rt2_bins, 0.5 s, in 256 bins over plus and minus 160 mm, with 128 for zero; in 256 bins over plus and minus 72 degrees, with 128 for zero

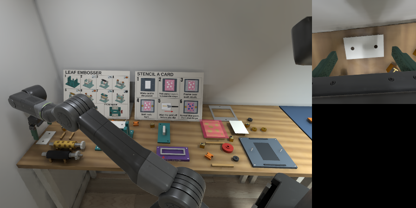R 814 257 62, 13 14 -98, 73 -69 0, 110. Base. Camera -102 252 693, 63 -54 -56, -65 -76 0

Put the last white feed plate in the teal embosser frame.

0 129 130 96 128 128 128 0 128 128 128
